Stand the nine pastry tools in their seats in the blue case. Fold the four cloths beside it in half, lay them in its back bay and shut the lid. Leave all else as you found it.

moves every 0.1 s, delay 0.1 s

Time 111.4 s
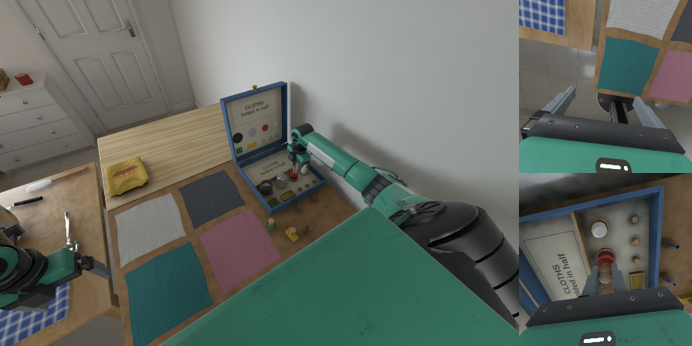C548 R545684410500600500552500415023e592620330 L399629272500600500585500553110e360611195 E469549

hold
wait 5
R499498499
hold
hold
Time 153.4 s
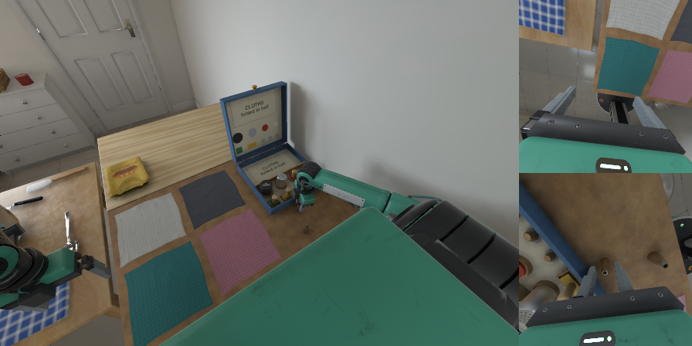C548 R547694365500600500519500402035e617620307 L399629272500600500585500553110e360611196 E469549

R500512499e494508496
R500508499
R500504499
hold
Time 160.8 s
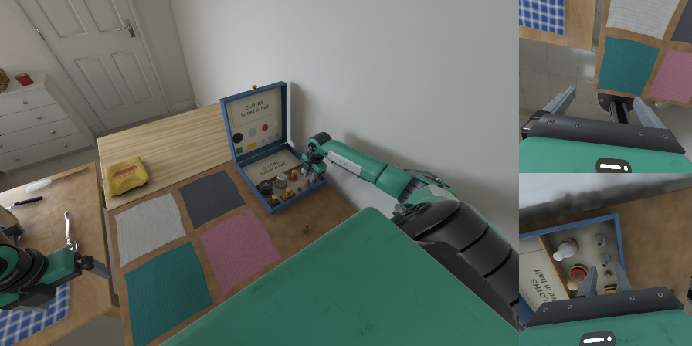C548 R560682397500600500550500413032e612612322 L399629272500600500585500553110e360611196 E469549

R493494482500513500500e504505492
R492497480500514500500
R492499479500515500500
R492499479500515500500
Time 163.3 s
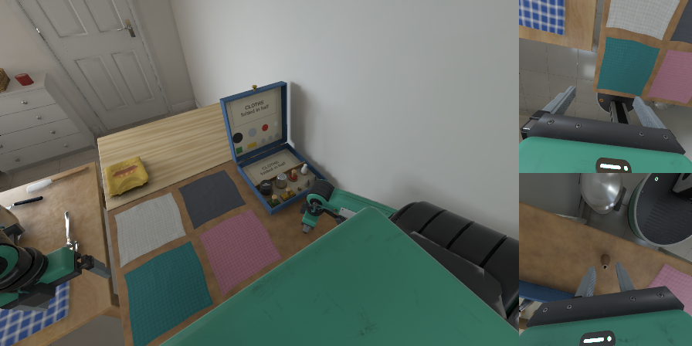C548 R550687339500600500452500412038e627620288 L399629272500600500585500553110e360611196 E469549

hold
R500501499
R500506499
R500512499
R501516500
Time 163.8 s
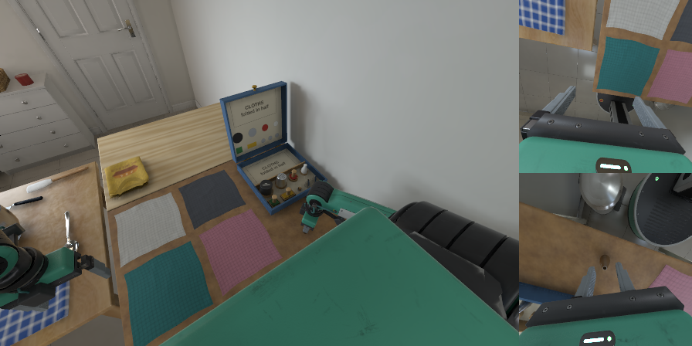C548 R550690339500600500452500412038e626621288 L399629272500600500585500553110e360611196 E469549

R501517500500500500497
R500517499
R500514499
R500510499
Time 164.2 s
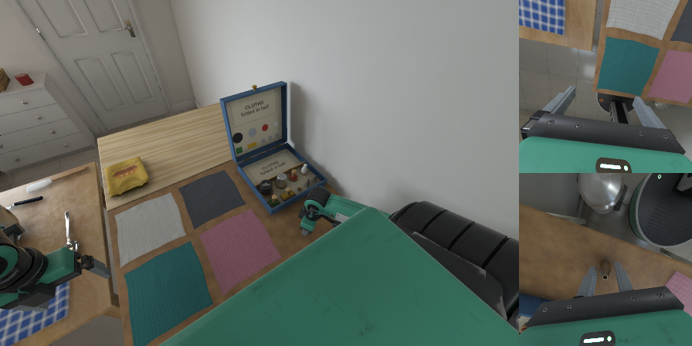C548 R550697339500600500452500412035e624623287 L399629272500600500585500553110e360611196 E469549

R501506499
hold
hold
hold
R500499500500500500497
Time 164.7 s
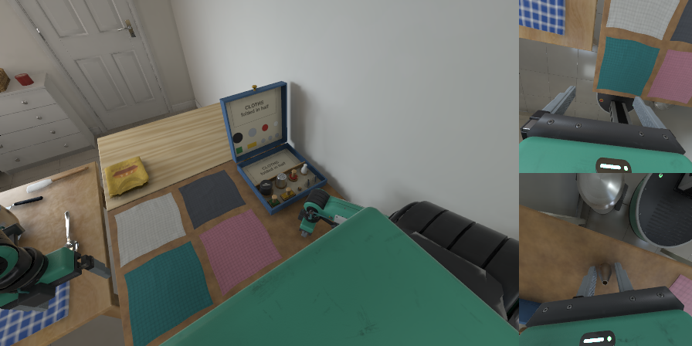C548 R550699339500600500452500412035e624624286 L399629272500600500585500553110e360611196 E469549

hold
hold
R500499499500500500497
hold
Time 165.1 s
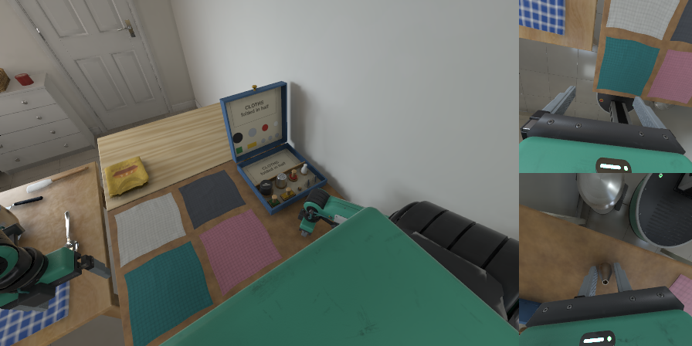C548 R550699339500600500452500412029e624624286 L399629272500600500585500553110e360611196 E469549

R500499499500500500497
hold
R501499499501500500497
hold
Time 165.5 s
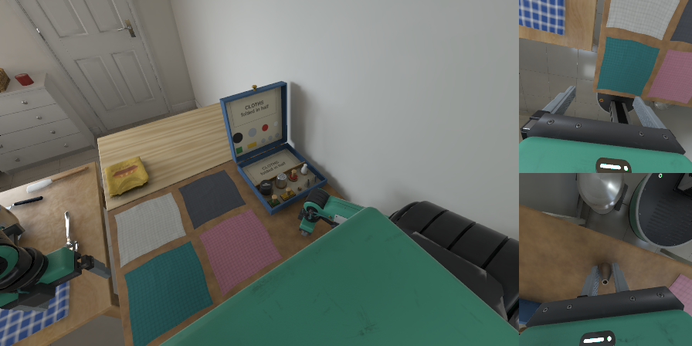C548 R550699339500600500452500412024e624624286 L399629272500600500585500553110e360611196 E469549

R500499499500501500497
hold
R500500500500500500500
hold
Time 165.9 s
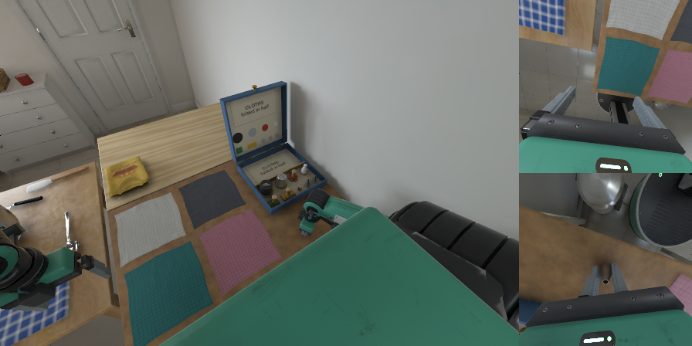C548 R550699339500600500451500413023e624624286 L399629272500600500585500553110e360611196 E469549

hold
R501499499
hold
R500494499
R500486499
R500476499
R500468499e506491504
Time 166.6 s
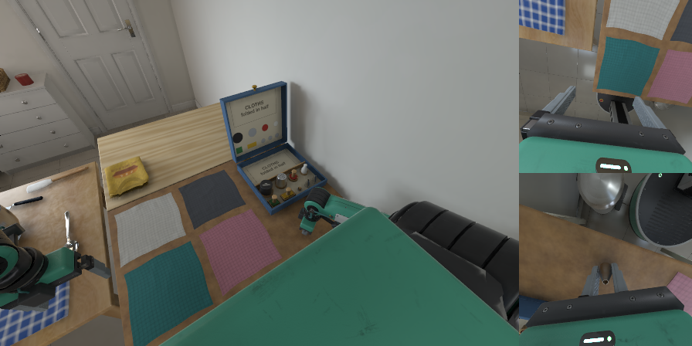C548 R550696339500600500451500413023e624623287 L399629272500600500585500553110e360611196 E469549

R501466500500499500500
R501470503500497500500
R500479510500494500500
R500490517500490500500
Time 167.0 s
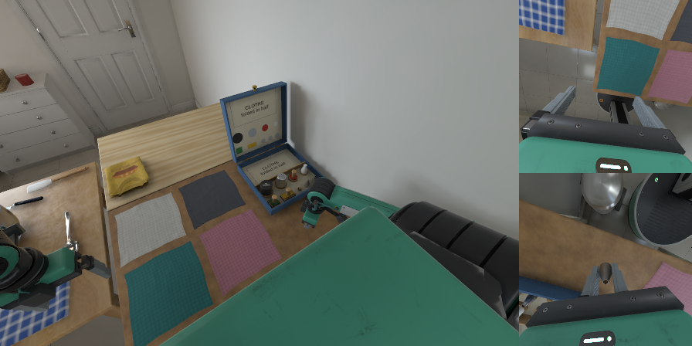C548 R550682341500600500454501411023e628617292 L399629272500600500585500553110e360611196 E469549

R501497521500488500500
R501499523500487500500
R500499522500487500500
R501499522500487500500
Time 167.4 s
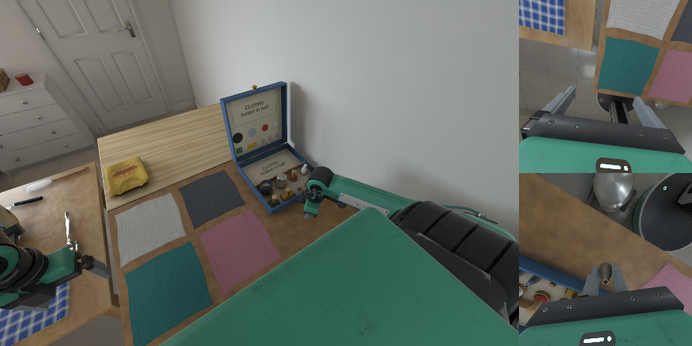C548 R550680350500600500471500404023e626614299 L399629272500600500585500553110e360611196 E469549

R501499522500487500500
R500499522500487500500e492501513
R500499522500487500500
R500499522501487500500
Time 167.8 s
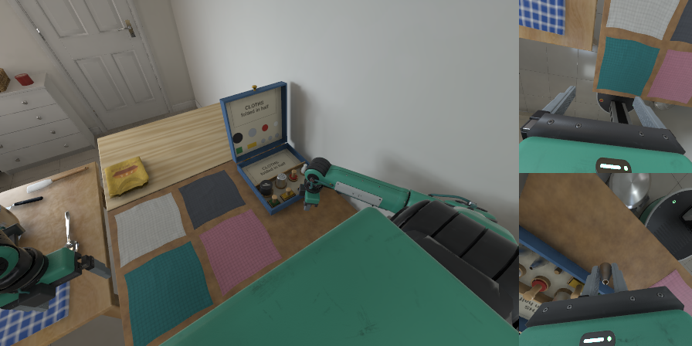C548 R550681360500600500491500400023e623614305 L399629272500600500585500553110e360611196 E469549

R500499522501486500500
R501499522500487500500
R501499522500487500500
R500498522500487500500
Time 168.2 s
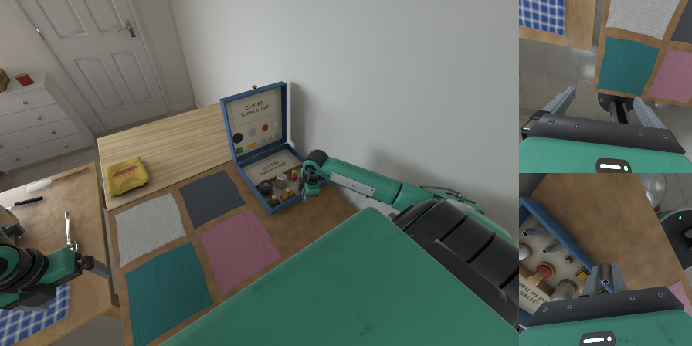C548 R551681370501600500509500400023e621613310 L399630272500600500585500553110e360611196 E469549

R500498522500487500500
R500499522500487500500
R500499522501487501500
R501499522501487501500
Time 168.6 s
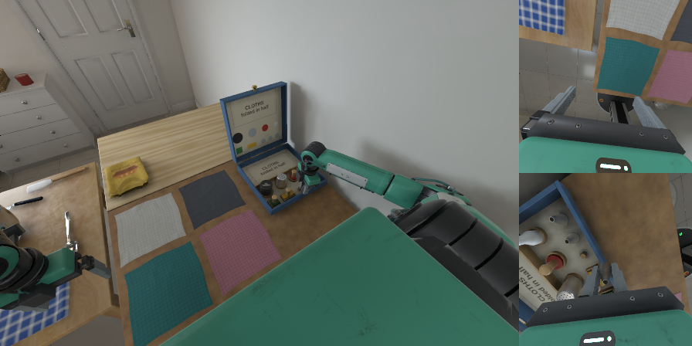C548 R551681381500600500532500405023e616613317 L399630272500600500585500553110e360611196 E469549

R501500521500487500500
R500502520500487499500
R500508515501490500500e487507507
R500516508e489511501
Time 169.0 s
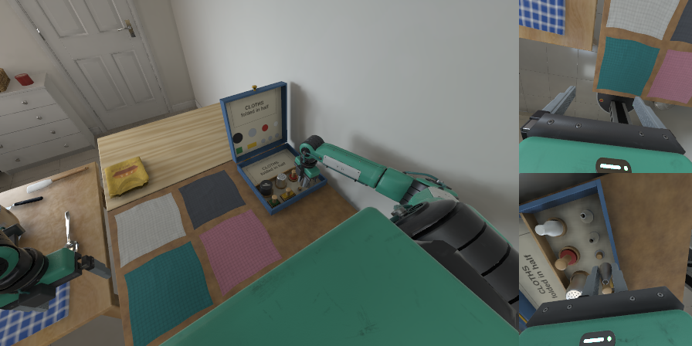C548 R551682391500600500550500413023e611614321 L399630272500600500585500553110e360611195 E469549

R501520502
R501517500
R500511499
R500504499
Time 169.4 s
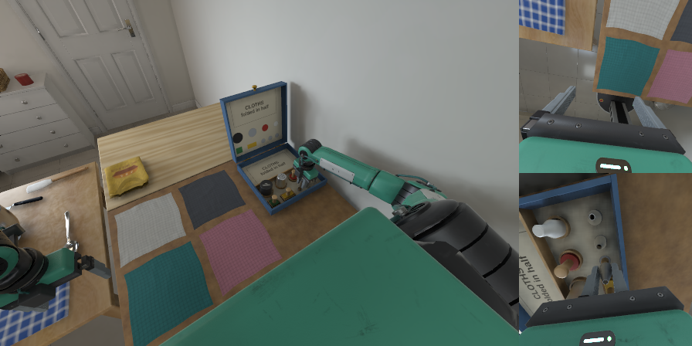C548 R551690392500600500551500414023e609617321 L399629272500600500585500553110e360611196 E469549

hold
hold
R500500499
R499502499
R498504499
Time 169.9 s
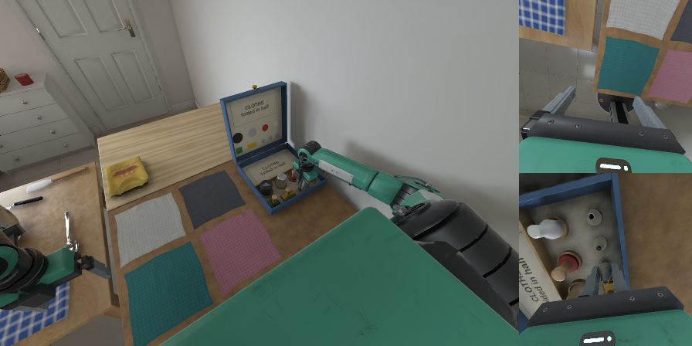C548 R551691392500600500551500414023e608617321 L399629272500600500585500553110e360611196 E469549

R499505499
R499505499
R499504499
R500504499
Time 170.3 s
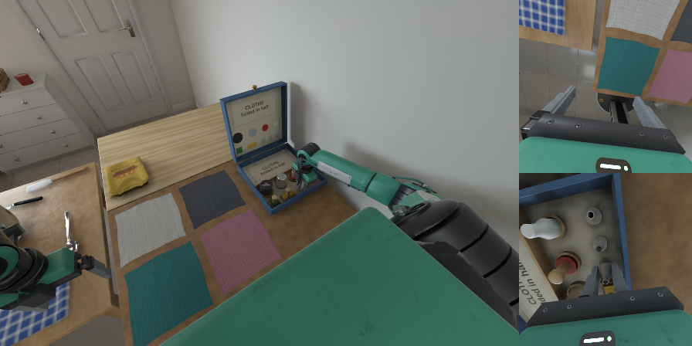C548 R551693392500600500551500414023e607618321 L399629272500600500585500553110e360611196 E469549

R500504499
R500504499
R500504500
R500504500
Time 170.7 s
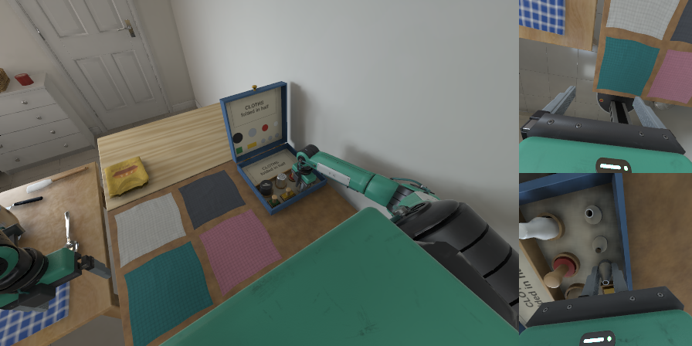C548 R551695392500600500551500414023e607619321 L399629272500600500585500553110e360611196 E469549

R500504499
R500503499
R500499499
hold
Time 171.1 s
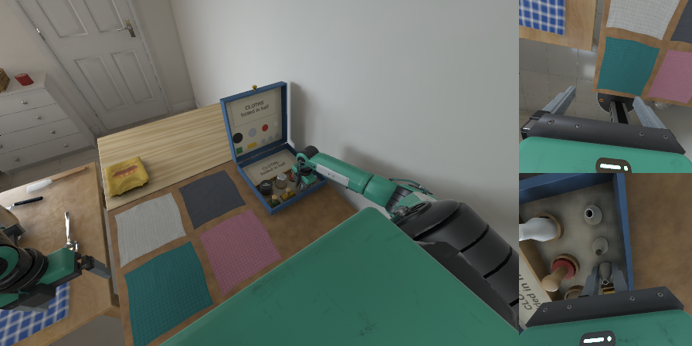C548 R551697393500600501551500414023e606619321 L399629272500600500585500553110e360611196 E469549

hold
hold
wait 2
R500499499500500500509
hold
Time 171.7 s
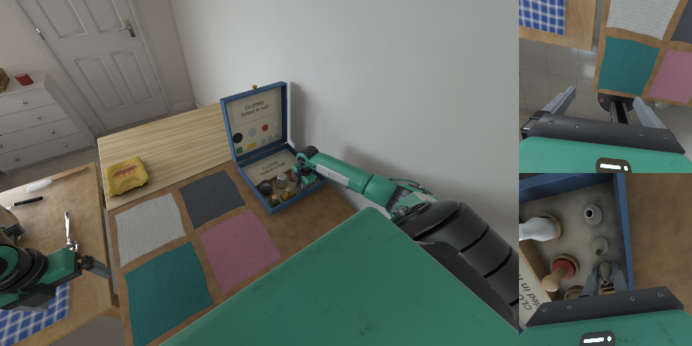C548 R551697392500600500551500414024e606619321 L399629272500600500585500553110e360611196 E469549

hold
hold
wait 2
R500488498 L500502499500503500500e498496499
R500476498 L500505499500507500494e495492498
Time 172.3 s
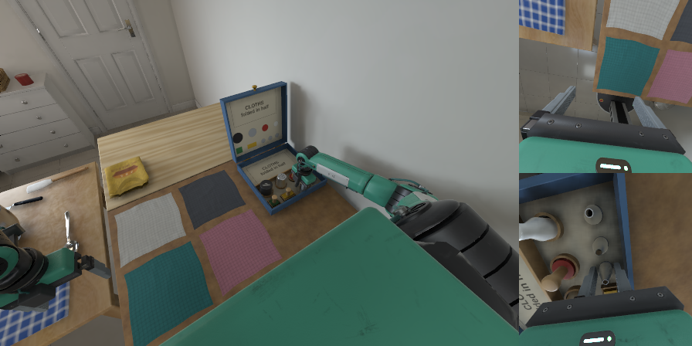C548 R550695392500600500551500414032e607619321 L399630272500600500586500551110e360610195 E469549

R501465499 L500507499500511500500e493488496
R499460497500499500503 L500509499500513500495e492485496
R494463492 L500510500500514500500e490483496
R488473484 L500511500501514500496e493486498
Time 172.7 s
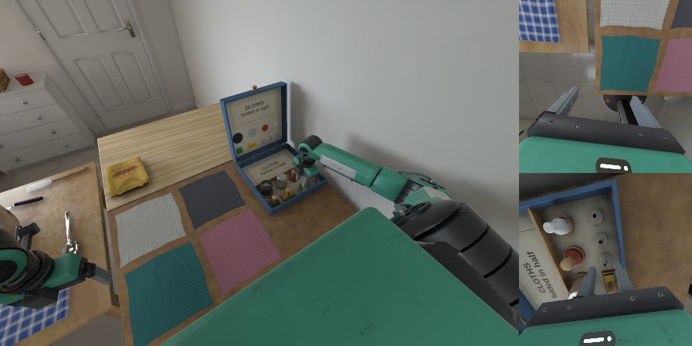C548 R550681391500600501552501414035e610614322 L399634272500600500593500537099e357606194 E469549

R480485476 L500510500500514500500e496493498
R473495470499500500505 L500510499500514500496e499498499
R470500467 L500510500500514500500
R470499466 L500510500500514500496
